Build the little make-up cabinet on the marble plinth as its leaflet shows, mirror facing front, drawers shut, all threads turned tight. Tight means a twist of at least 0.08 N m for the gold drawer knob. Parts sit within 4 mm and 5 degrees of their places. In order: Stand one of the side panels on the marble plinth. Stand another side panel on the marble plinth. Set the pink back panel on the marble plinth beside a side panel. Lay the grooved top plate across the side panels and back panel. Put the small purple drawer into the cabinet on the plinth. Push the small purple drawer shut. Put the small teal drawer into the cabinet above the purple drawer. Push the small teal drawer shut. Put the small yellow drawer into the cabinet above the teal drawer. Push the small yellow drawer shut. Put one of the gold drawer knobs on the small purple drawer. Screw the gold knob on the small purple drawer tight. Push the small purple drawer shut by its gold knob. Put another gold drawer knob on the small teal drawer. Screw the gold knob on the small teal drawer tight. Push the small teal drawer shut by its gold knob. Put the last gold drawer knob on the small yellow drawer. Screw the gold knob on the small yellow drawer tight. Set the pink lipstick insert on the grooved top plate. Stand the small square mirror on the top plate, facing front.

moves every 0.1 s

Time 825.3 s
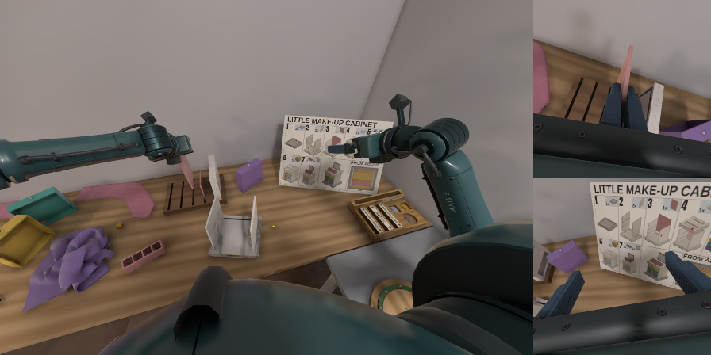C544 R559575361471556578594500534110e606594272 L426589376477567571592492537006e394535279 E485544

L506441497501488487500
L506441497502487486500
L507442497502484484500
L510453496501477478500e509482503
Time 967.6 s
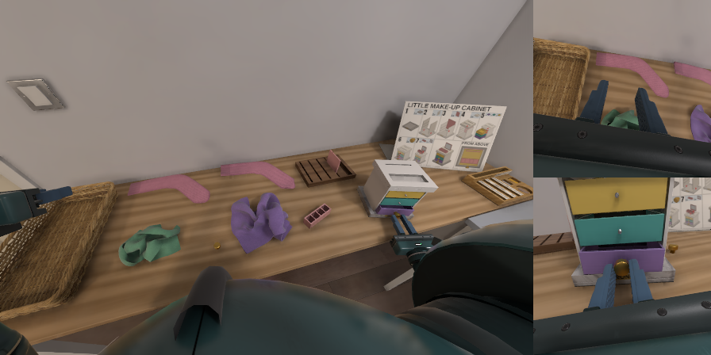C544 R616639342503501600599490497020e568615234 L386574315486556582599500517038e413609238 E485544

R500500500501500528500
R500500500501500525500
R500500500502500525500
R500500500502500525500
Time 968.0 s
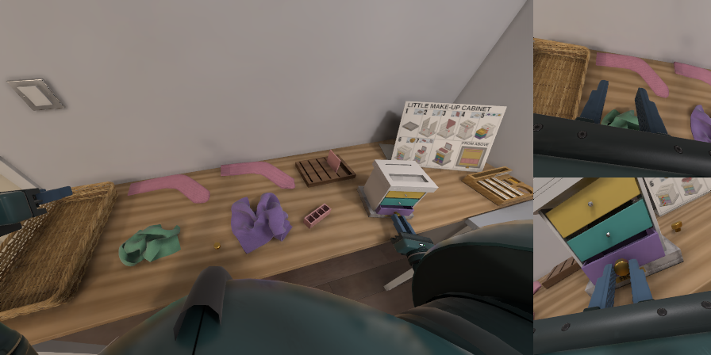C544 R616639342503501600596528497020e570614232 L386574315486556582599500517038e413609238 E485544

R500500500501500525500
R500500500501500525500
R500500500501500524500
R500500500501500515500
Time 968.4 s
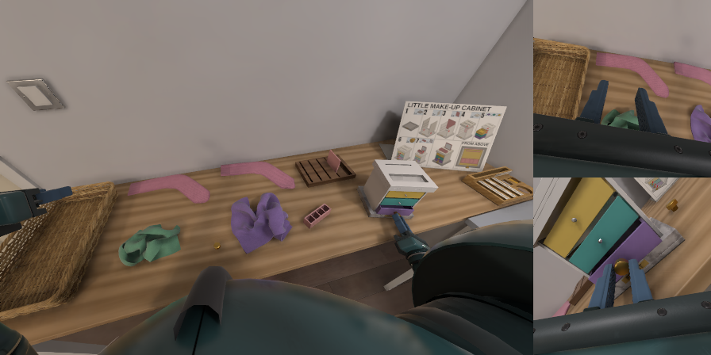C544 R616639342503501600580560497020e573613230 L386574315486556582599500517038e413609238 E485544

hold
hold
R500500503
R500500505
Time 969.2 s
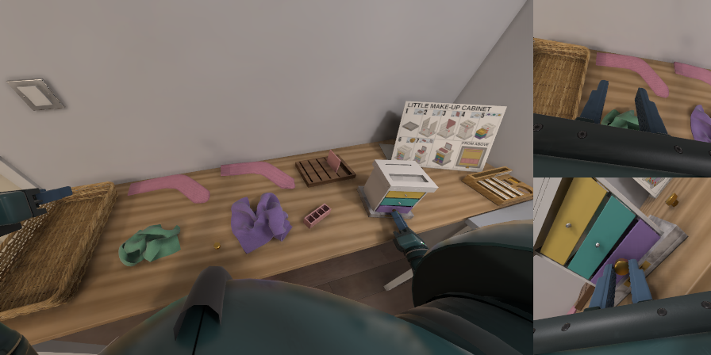C544 R616639345503501600577564497019e574614232 L386574315486556582599500517038e413609238 E485544

hold
hold
hold
R500500500500500500510
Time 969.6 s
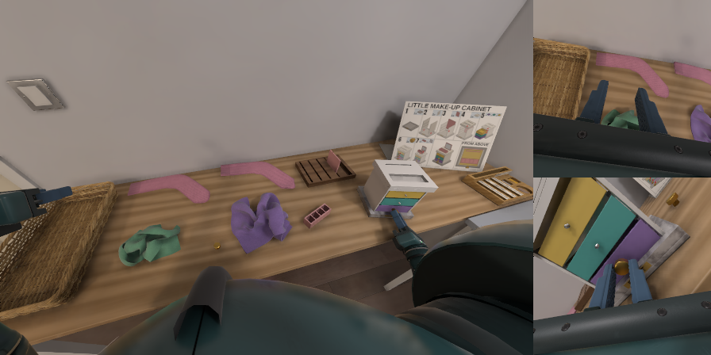C544 R616639345503501600577564497019e574614233 L386574315486556582599500517038e413609238 E485544

hold
hold
hold
R500500495 L503499504499503501500
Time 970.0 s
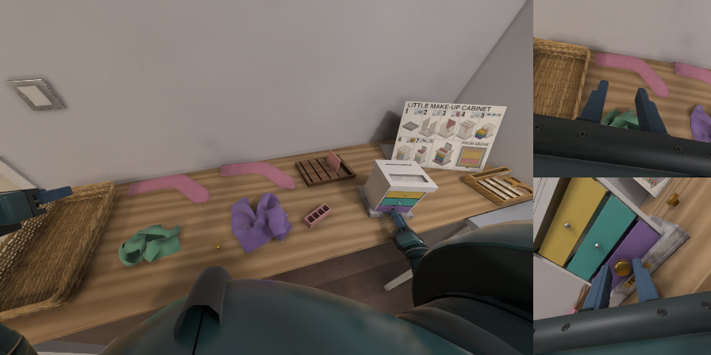C544 R616639345503501600577564497029e574614233 L386574315486556582599500517038e413609238 E485544

R500500487 L509498510497508504500
R497494479501498500500 L518497520494515508500
R491484476502493498500e504491474 L527496530491523511500
R483470484504487496500e515488476 L534495535488530514503
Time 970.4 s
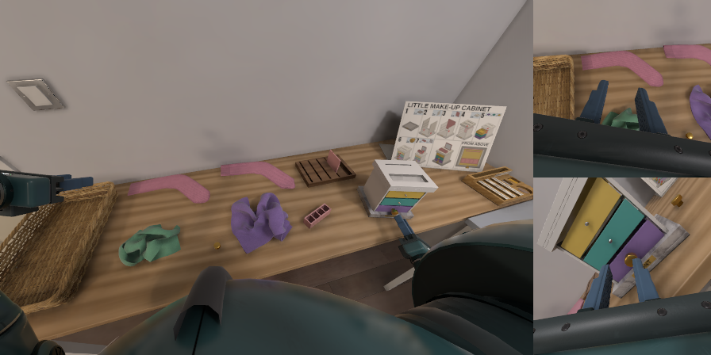C544 R614635337497500600578562503029e574612226 L395573325500563577599513490038e407604244 E485544

R475458499506480494500e525487487 L538495535487533516500
R471455509506477492500 L539496529487533516500
R472463511505478491500 L537498519488530514500
R472470510504479490500 L537499510489528513500e485471521
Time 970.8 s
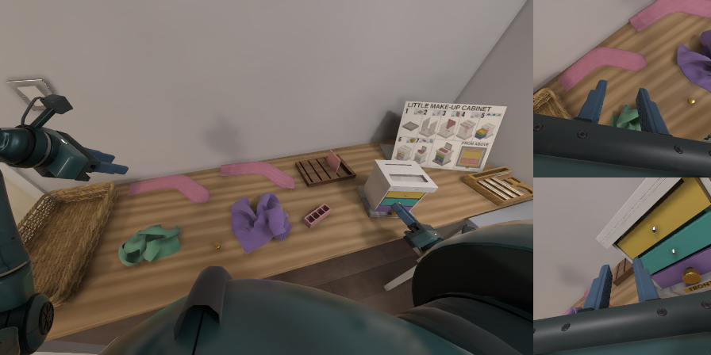C544 R603618339466494594579552532029e585607223 L411572336516578560579527444041e400591258 E485544

R472471509503479489500 L539500504489528513500e478466514
R471470510502480488500 L537502501489528513503e479464514
R471471510500482487500 L535503500490526512500e487466516
R472473510499485487500 L533508498490524511500e493472515
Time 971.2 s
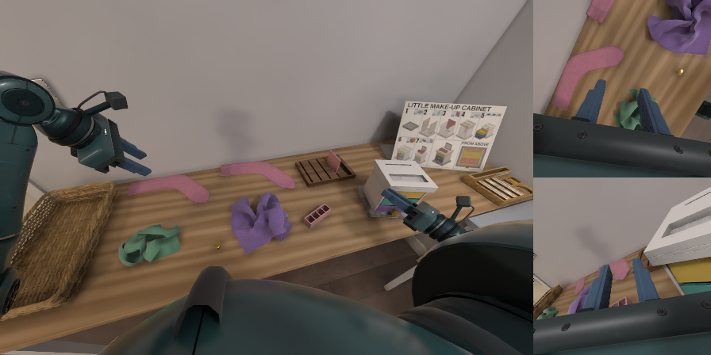C544 R591606343441501581575538555029e598601228 L426573336519590539545527415044e393577265 E485544

R474474510498487487500 L533517495490524510500e496478512
R481481507498490490500e518490513 L526519494493519508500e498486508
R491490503e493510511 L512510497497509503500
R499497500501499499500e474524510 L503502499499502500500
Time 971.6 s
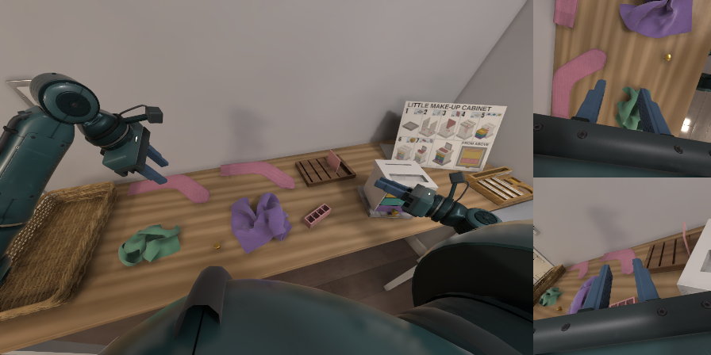C544 R585599346433510573572530562029e605597233 L435578335518595527524523406044e392570269 E485544

R501500499e466528513
Re465526516
R501501500e464524520
Re464521523
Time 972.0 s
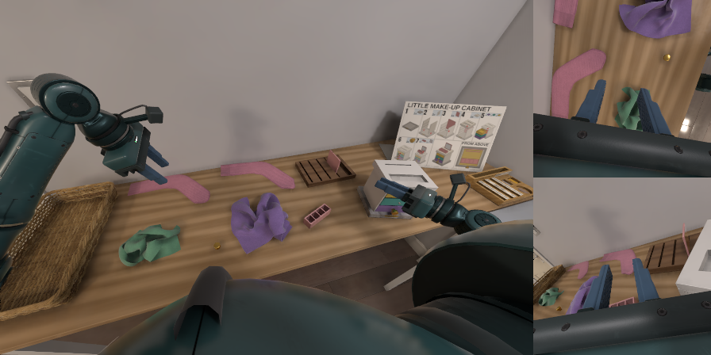C544 R585600346433509573572530563029e590609239 L435578335518595527524522406044e392570269 E485544

R500501499e464518526
Re464515528
R501501500e465512531
R501500500500501499500e467508534
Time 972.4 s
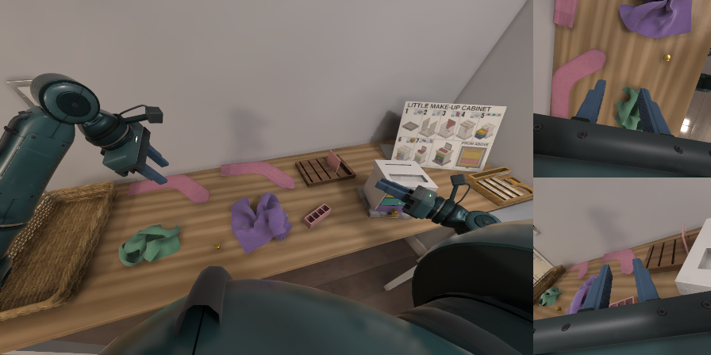C544 R585600346433509573572530563029e575615252 L435578335518595527524522406044e392570269 E485544

R500501500e468504535
R500501500e470500536
R495496502499498497500e483497527 L506511497499504502500e497498498
R486486506497495492500 L517531491496511505500e494495496
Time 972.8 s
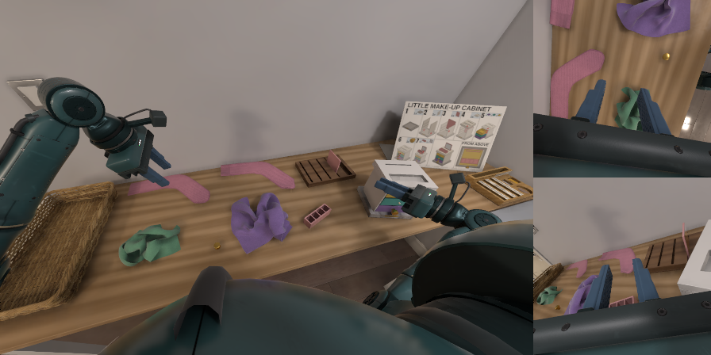C544 R583598346432513572572528563029e563616265 L437582334517595525519522404044e392570269 E485544

R479478510495496487500 L523547486494515507500e496499496
R476476512494501486500 L523551484494514507500e502509497
R472475516493507485500 L522552484494513506500
R468472519491512483500 L522552484495514506500
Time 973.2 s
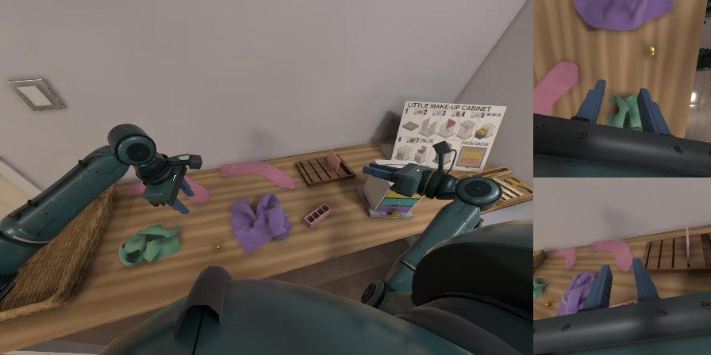C544 R573588352440534573580517558029e564615269 L446604327511598513497514401044e392573268 E485544

R467469521491515483500 L521552485495514506500
R468470520492516483500 L521552485495513506500
R475476515493514486500 L521549486495512506500
R484483510495511491500 L520545486495512505500
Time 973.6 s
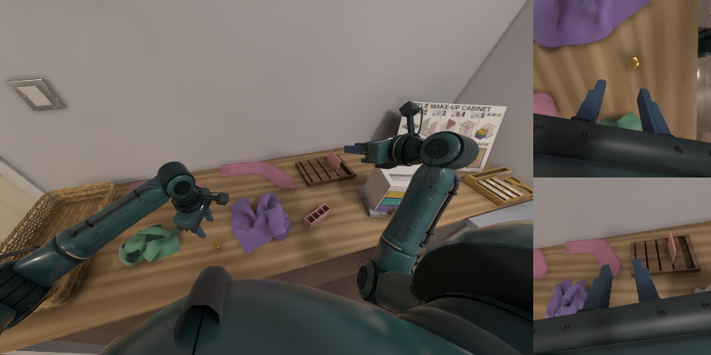C544 R561576360467554578593502538029e565611280 L456626321504600504477505403044e399581268 E485544

R491490506497506495500 L516537488496510504500
R496496503499502498500 L511527492497507503500e509506503
L506515496499504502500
hold
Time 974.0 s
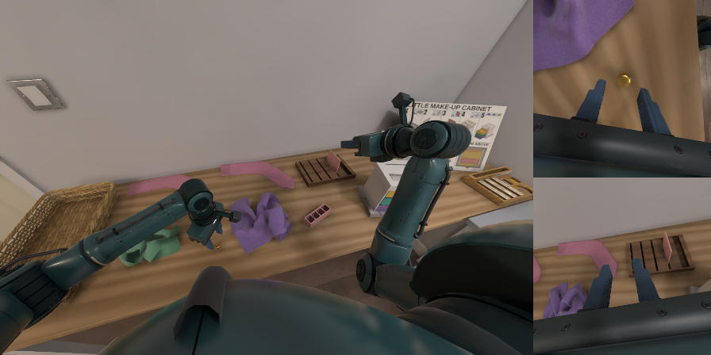C544 R559574361472556578594500534029e565609284 L460636318500600500468500405044e403585269 E485544

L501501499
hold
hold
L499509500500502500500
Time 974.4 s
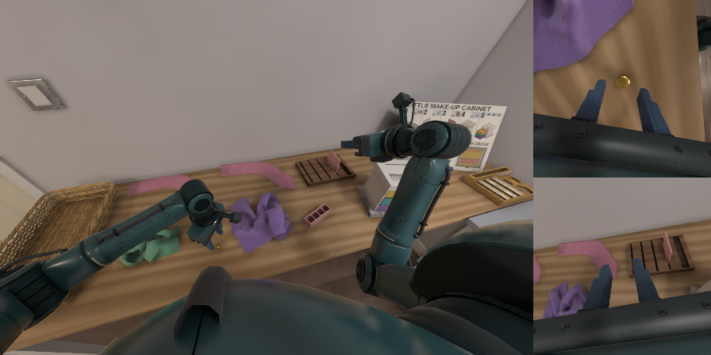C544 R559574361472556578594500534029e565609284 L460636318500600501468501405044e403585269 E485544

L498518499500503500500
L498522498499503500500
L499520499
L500512500
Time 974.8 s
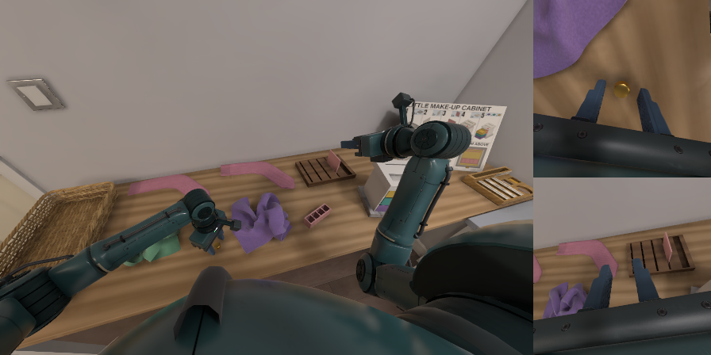C544 R559574361472556578594500534029e565609284 L459645317500600499464499407044e404587267 E485544

hold
hold
L500500500501500500460
L500500500501500500460
L500500500500500500460
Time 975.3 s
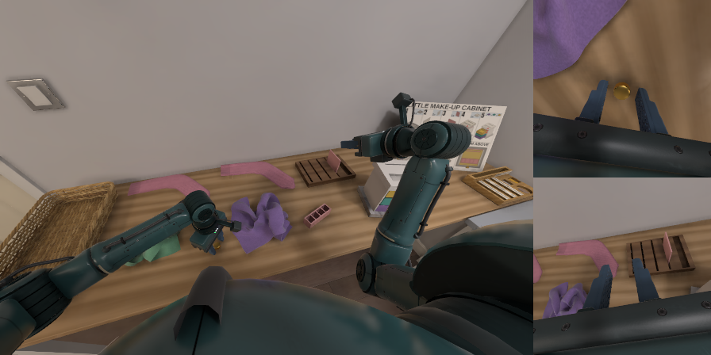C544 R559574361472556578594500534029e565609284 L459645318500600500464500407034e404588267 E485544

L500500500500500500466
hold
hold
hold
hold
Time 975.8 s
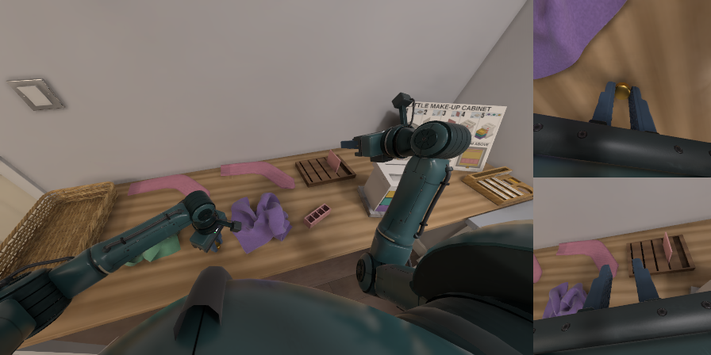C544 R559574361472556578594500534029e565609284 L459645318500600500464500407020e404588267 E485544

L500491500
L501482501501500500500
L506472505506500500500
L513466510513501501500
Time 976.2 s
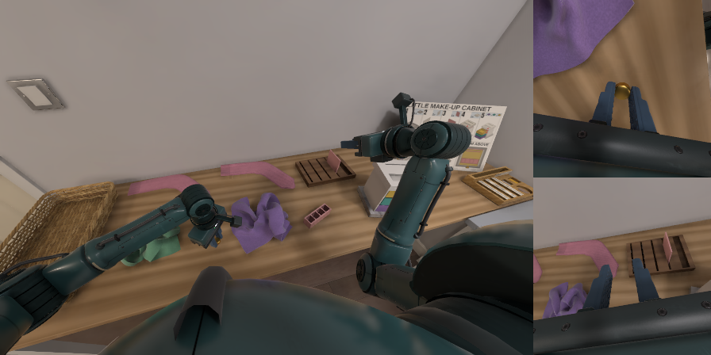C544 R559574361472556578594500534029e565609284 L461636319500600507464506407020e403586268 E485544

L521465516521502502500
L528467520527503502500e506494510
L531470521529503501500
L529473520529502501500
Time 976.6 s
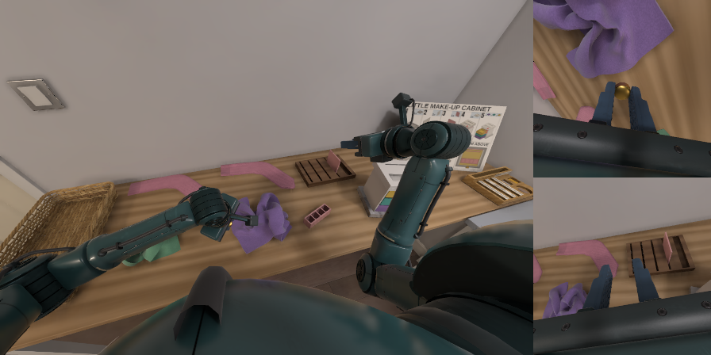C544 R559574361472556578594500534029e565609284 L472622327498590544460540417020e406584271 E485544

L525479517525502501500
L522484515522502501500
L523485516522502501500e513502506
L525484516524502501500e515502507
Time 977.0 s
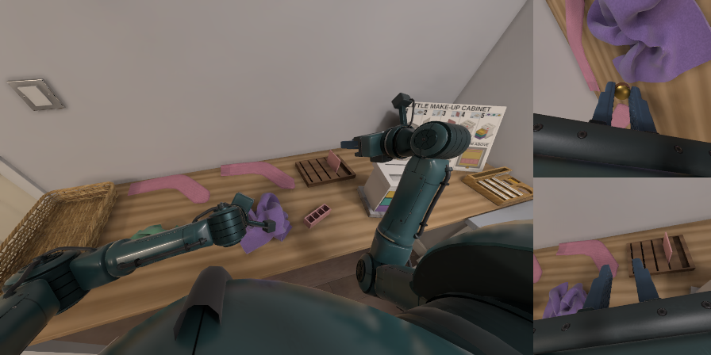C544 R559574361472556578594500534029e565610284 L483615334498570572457564437020e411586274 E485544

L524484515524502501500e515504506
L522487514522502501500e515506504
L524489516524502502500e519506504
L528490517528502502500e523507504
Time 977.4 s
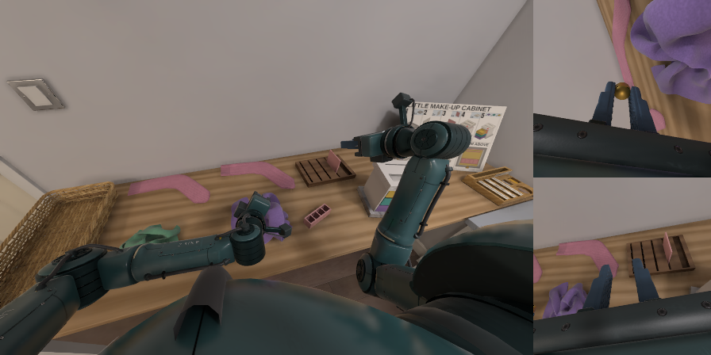C544 R559574361472556578594500534029e565609284 L493610341499540592454581464020e419588276 E485544

L530491516529503502500e525508503
L528492514527503501500e525508502
L522495511522503501500e522510498
L516497507515502501500e516512494
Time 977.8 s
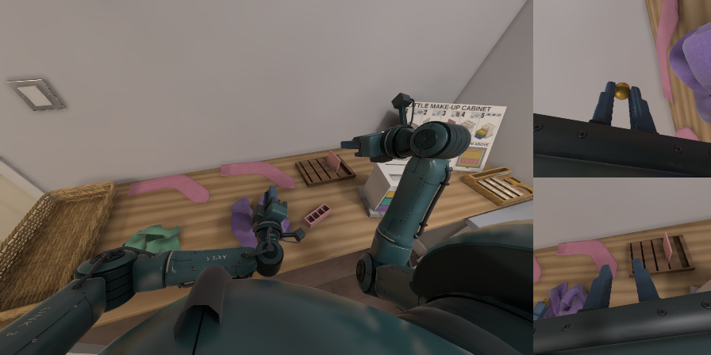C544 R559574361472556578594500534029e565609283 L504607346503506600451587496020e429591277 E485544

L508498503508501500500e509509494
hold
hold
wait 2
B499498500
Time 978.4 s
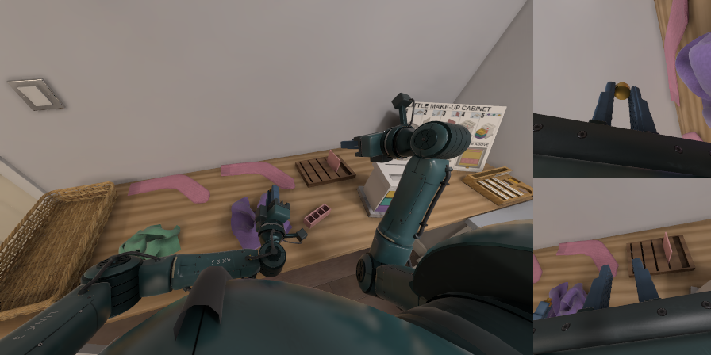C544 R559574361472556578594500534029e565609284 L505606347503501600451587501020e431593275 E485544

B498496500
B497492500
B496489500
B495485500
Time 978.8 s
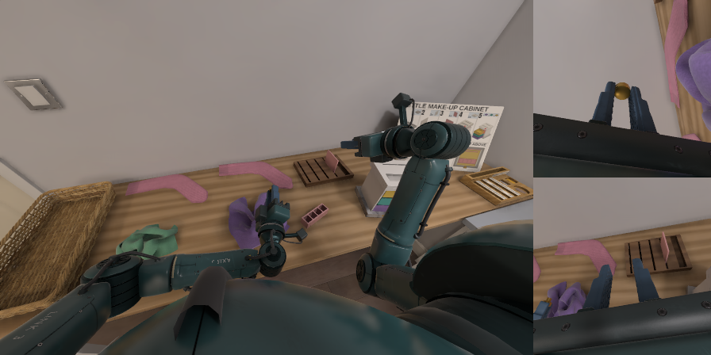C544 R559574361472556578594500534029e565609283 L505606347503501600451587500020e431593275 E485544

B494483500
B492480500
B491477500
B490474500
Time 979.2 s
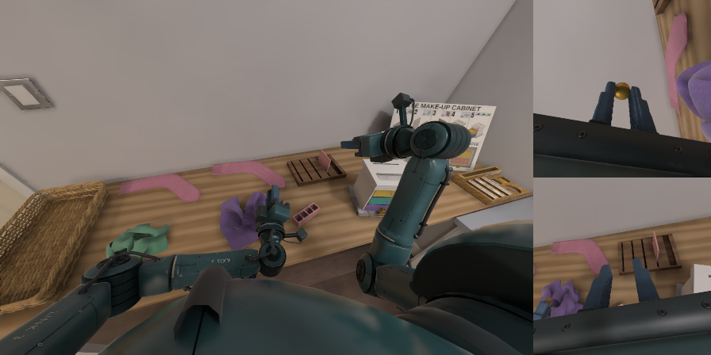C544 R559574361472556578594500534029e565609284 L505606347503501600451587500020e432593275 E485544

B489472500
B489470500
B488468500
B487466500
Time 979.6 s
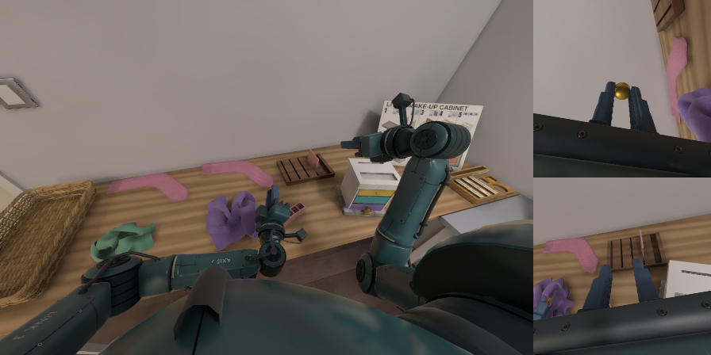C544 R559574361472556578594500534029e565609284 L505606347503501600451587500020e432593275 E485544

B486464500
B486463500
B486461500
R500500500 B485461500
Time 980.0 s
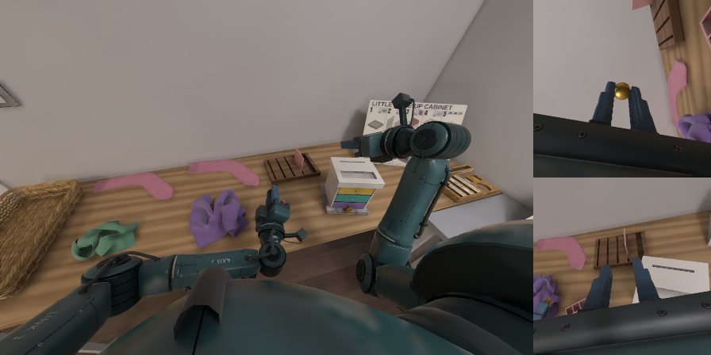C544 R559574361472556578594500534029e565609284 L505606347503501600451587500020e431593275 E485544

B485461500
B485460500
B485459500
B485460500
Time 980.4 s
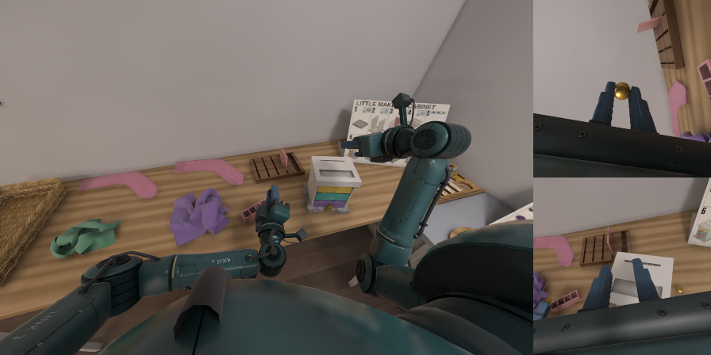C544 R559574361472556578594500534029e565609284 L505606347503501600451587500020e431593275 E485544

B485461500
B485462500
B486463500
B486464500
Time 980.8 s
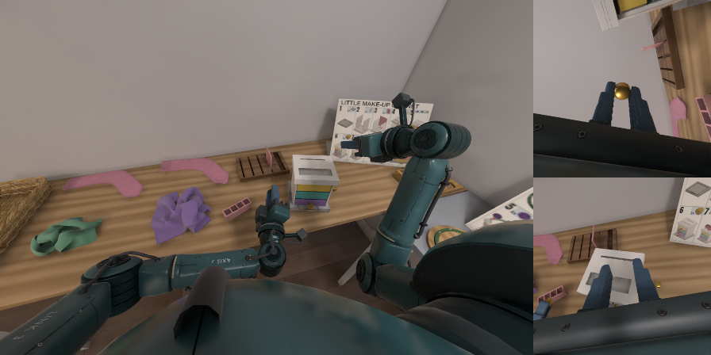C544 R559574361471556578594500534029e565609284 L505606347503501600451587500020e431593275 E485544

B487465500
B488467500
B488469500
B489472500
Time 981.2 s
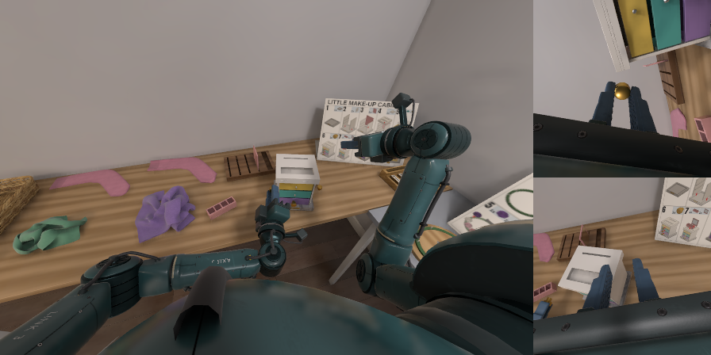C544 R559574361471556578594500534029e565609283 L505606347503501600451587500020e431593275 E485544

B490474500
B491476500
B492479500
B493482500
